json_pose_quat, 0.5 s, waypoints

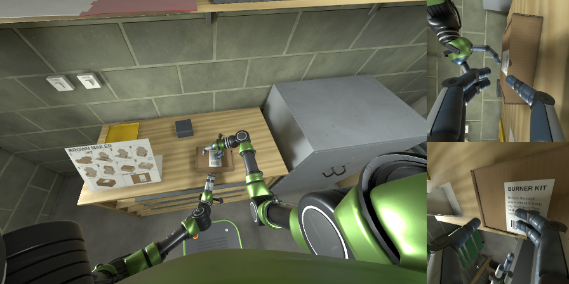R 527 -56 128, 6 50 -87, -9 -86 -50, 60, tips 0 -39 145, 12 38 146, -12 39 147. L 390 -46 111, 94 -35 -5, -4 3 -100, 25, tips 0 22 145, 12 -20 146, -12 -20 147. Base. Head -9 57. Camera 100 -10 925, 54 -8 -84, -15 -99 0
{"right": {"position": [0.527, -0.056, 0.128], "rotation": [0.258, -0.965, 0.053, -0.016], "gripper": 0.060, "thumb": [0.000, -0.039, 0.145], "index": [0.012, 0.038, 0.146], "middle": [-0.012, 0.039, 0.147]}, "left": {"position": [0.390, -0.046, 0.111], "rotation": [0.397, -0.411, 0.598, -0.562], "gripper": 0.025, "thumb": [0.000, 0.022, 0.145], "index": [0.012, -0.020, 0.146], "middle": [-0.012, -0.020, 0.147]}, "base": [0.000, 0.000, 0.000], "head": [-0.151, 0.991]}

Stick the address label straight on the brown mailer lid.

{"right": {"position": [0.520, -0.055, 0.104], "rotation": [0.259, -0.964, 0.053, -0.014], "gripper": 0.061, "middle": [-0.012, 0.038, 0.147]}, "left": {"position": [0.355, 0.017, 0.146], "rotation": [0.398, -0.411, 0.597, -0.562], "gripper": 0.024, "thumb": [0.000, 0.021, 0.145], "middle": [-0.012, -0.021, 0.146]}, "head": [-0.149, 0.991]}
